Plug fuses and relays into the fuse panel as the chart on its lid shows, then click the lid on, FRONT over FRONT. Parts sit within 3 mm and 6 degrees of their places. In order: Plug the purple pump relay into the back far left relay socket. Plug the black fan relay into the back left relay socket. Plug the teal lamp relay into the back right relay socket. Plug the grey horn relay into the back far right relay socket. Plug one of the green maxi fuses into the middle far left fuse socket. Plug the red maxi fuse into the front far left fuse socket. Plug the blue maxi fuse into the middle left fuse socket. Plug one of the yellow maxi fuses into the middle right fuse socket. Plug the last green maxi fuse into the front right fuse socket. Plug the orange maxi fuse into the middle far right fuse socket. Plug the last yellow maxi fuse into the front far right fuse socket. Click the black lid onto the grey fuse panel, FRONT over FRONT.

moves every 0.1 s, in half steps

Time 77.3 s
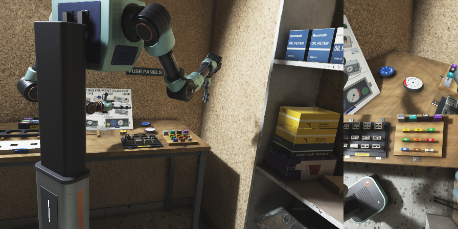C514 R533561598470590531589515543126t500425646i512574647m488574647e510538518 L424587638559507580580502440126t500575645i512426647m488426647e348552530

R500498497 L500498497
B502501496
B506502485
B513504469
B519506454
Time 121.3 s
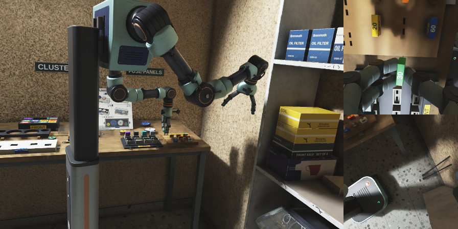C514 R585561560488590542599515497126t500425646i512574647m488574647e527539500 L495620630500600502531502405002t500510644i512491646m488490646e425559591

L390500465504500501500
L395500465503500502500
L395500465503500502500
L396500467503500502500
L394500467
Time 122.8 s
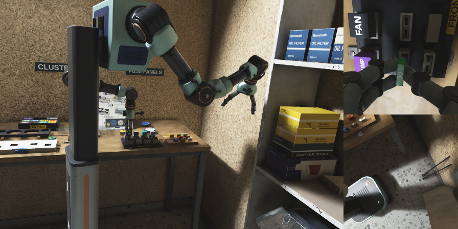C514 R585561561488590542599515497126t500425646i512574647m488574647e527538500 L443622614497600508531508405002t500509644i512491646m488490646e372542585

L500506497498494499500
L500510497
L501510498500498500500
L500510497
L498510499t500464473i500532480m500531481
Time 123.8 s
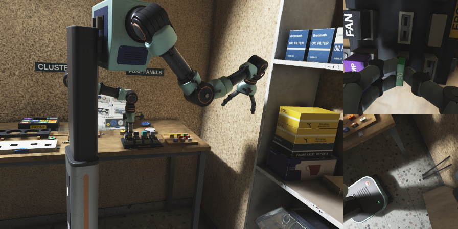C514 R585561560488590542599515497126t500425646i512574647m488574647e527538500 L443626614498600507534508406001t500509644i512491646m488490645e374544583

L498518499
L500500500t500463473i500531481
L499498502
hold
hold
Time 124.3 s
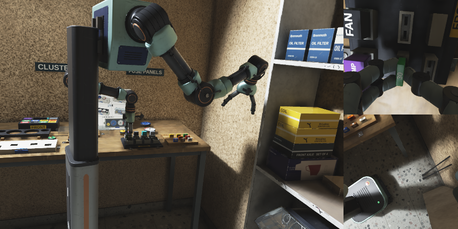C514 R585561561488590542599515497126t500425646i512574647m488574647e528538500 L443627614497600507534507406002t500509644i512491646m488490645e374544583

hold
hold
hold
L498502499
L498504499
L498508499
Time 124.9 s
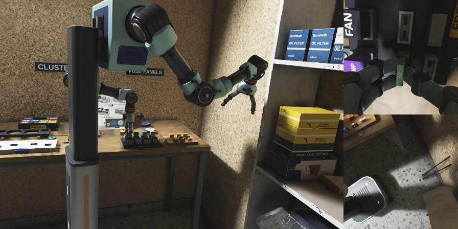C514 R585561560488590542599515497126t500425646i512574647m488574647e527538500 L443627614498600507534508406002t500509643i512491646m488490645e374543583

L500514500
L500518500
L497522500
L499526502
L499530502
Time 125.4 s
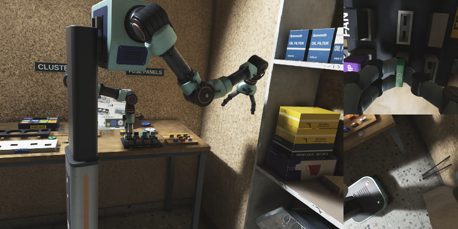C514 R585561560488590542599515497126t500425646i512574647m488574647e527538500 L443628614498600508534508406001t500509643i512490645m488490645e375544582

R500500503 L500500503500500500500
L499500502
hold
hold
hold
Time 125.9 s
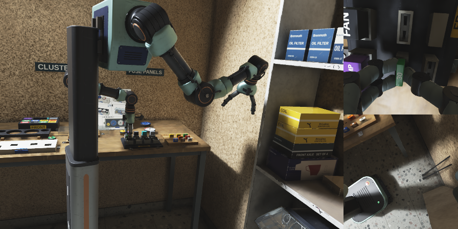C514 R585561560488590542599515497126t500425646i512574647m488574647e528538500 L443628614498600508534508406002t500509643i512490646m488490645e374544582

hold
L499502502497500500500t500468478i500527485m500527486
L499504502t500485493i500512495m500512495
L499504502500500500500t500501500i500499500m500499500
Lt500502500i500498500m500498500
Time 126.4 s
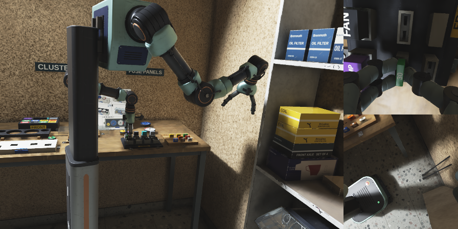C514 R585561560488590542599515497126t500425646i512574647m488574647e527538500 L443628614497600507534507406005t500511644i512489646m488488646e375544582

L500502500t500502500i500497500m500497500
L500494500
L498470499i500499500m500499500
L502450501t500501500i500499500m500499500
L528450509t500501499
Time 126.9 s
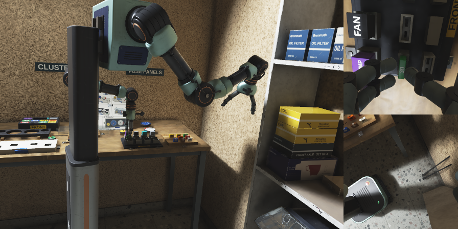C514 R585561561488590542599515497126t500425646i512574647m488574647e527538500 L444621614497600507534508406009t500513644i512487646m488486646e373542585

L561464518498500499500t500502500i500497500m500498500
L589480526t500503501
L603492531497502500500t500504502i500497501m500498501
L609498532497502500500
L609498532
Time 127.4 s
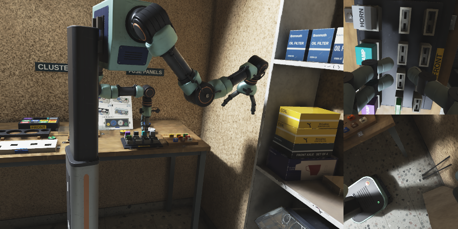C514 R585562561488590542599515497126t500425646i512574647m488574647e527538500 L469618622498600505533505406016t500517645i512483647m488484646e395555586

L605498532498500499500m500499500
L602498532497500498500
L602498532
L606498533500502497500
L609498532500502497500
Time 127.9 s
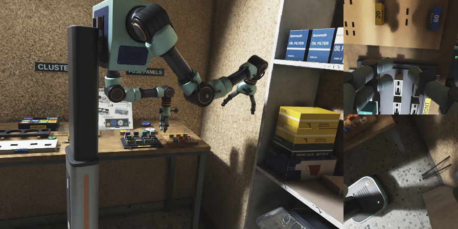C514 R585561561488590542599515497126t500425646i512574647m488574647e527539500 L497618631499600503532503405017t500517645i512483647m488483646e425559590

L608498534498502499500
L606496533498502499500
L605498532
L594502529500500497500
L588506528498500496500
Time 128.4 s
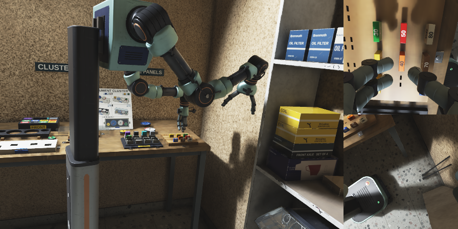C514 R585562561488590542599515497126t500425646i512574647m488574647e527539500 L525619640500600501531501405017t500517645i512483647m488483646e454551599

L564518520
L538534512
L513532502500500500500
hold
L497500498
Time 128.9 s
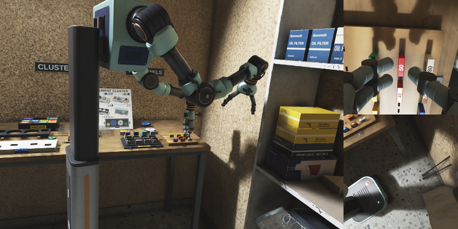C514 R585562561488590542599515497126t500425646i512574647m488574647e527539500 L533625643500600500531500405017t500517645i512483647m488483646e467542604

hold
hold
hold
hold
hold
L495496497
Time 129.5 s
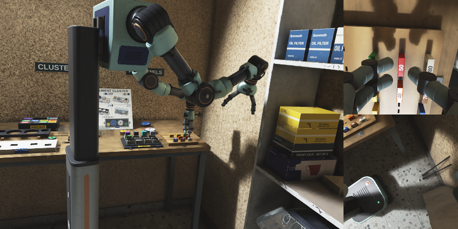C514 R585562561488590542599515497126t500425646i512574647m488574647e527539500 L533625643500600500531500405017t500517645i512483647m488483646e467542604

hold
hold
hold
L498508499
L498520499
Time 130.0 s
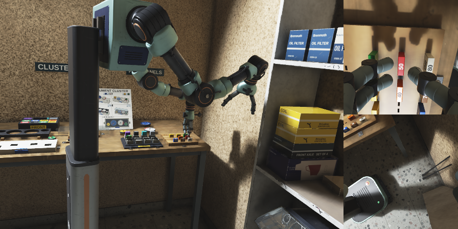C514 R585561560488590542599515497126t500425646i512574647m488574647e527539500 L533625642500600500531500405017t500517645i512483647m488483646e467542604

L498524499
L497520498
L497510498
hold
hold
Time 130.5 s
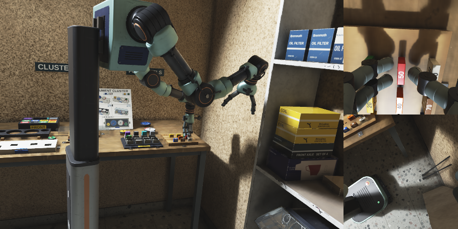C514 R585562561488590542599515497126t500425646i512574647m488574647e527539500 L533630642500600500531500405017t500517645i512483647m488483646e469540605

Lt500496500i500505500m500504500
Lt500495500
Lt500495500i500506500m500505500
Lt500495500i500506500m500505500
Lt500495500i500506500m500505500
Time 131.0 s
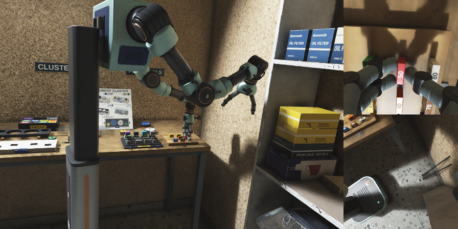C514 R585562561488590542599515497126t500425646i512574647m488574647e527539500 L533630642500600500531500405006t500512646i512489647m488488647e469540605

Lt500499500i500501500m500501500
Lt500484492i500513494m500512495
Lt500469480i500525486m500524487
L497494498t500460469i500533479m500532480
L498472499t500462470i500533479
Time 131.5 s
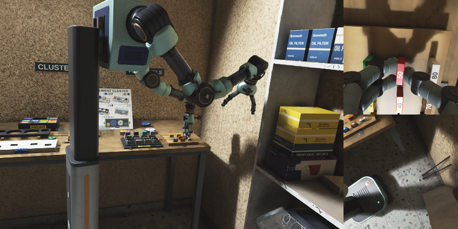C514 R585562561488590542599515497126t500425646i512574647m488574647e527539500 L533629642500600500531500405002t500509644i512490647m488490646e469540605

L495450497i500534479m500532481
L478444490t500463472
L453450480
L425470467502500501500
L404488460
